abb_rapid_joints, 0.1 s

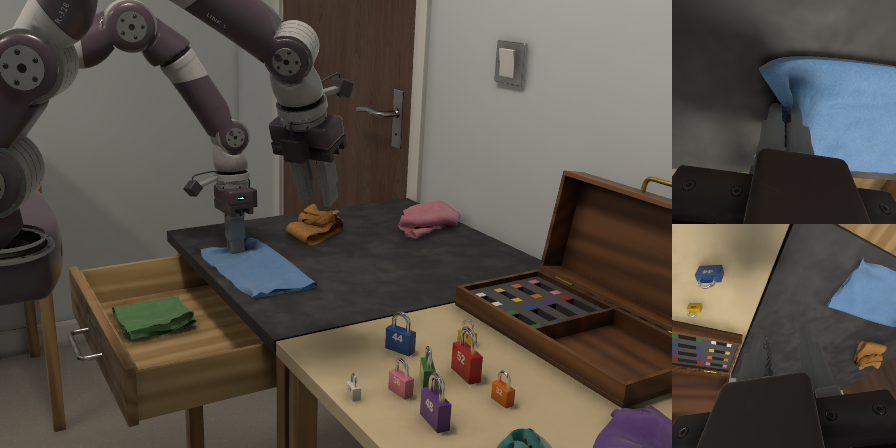R joints 24 24 -5 104 22 48 109, 485 -307 1053, 28 18 -94, -56 83 0, 29. L joints -9 50 4 93 9 32 2, 504 100 834, 0 -8 -100, 0 -100 8, 6. Torso joints 676. Base. Camera -1 -1281 1363, 45 84 -31, 89 -46 2
T_ROB_R: MoveAbsJ [23.7,24.0,-5.1,104.2,22.1,48.2,108.9], vmax, fine, tool0;
T_ROB_R: g_MoveTo 29.0;
T_ROB_L: MoveAbsJ [-9.0,50.0,4.2,92.8,8.7,32.2,1.5], vmax, fine, tool0;
T_ROB_L: g_MoveTo 6.1;
Set_torso [675.6];
Set_base [0.0,0.0,0.0];

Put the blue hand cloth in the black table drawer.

T_ROB_R: MoveAbsJ [23.7,24.0,-5.1,104.1,22.1,48.3,108.9], vmax, fine, tool0;
T_ROB_L: MoveAbsJ [-9.4,50.3,4.3,92.7,8.9,32.2,1.7], vmax, fine, tool0;
T_ROB_L: g_MoveTo 5.1;
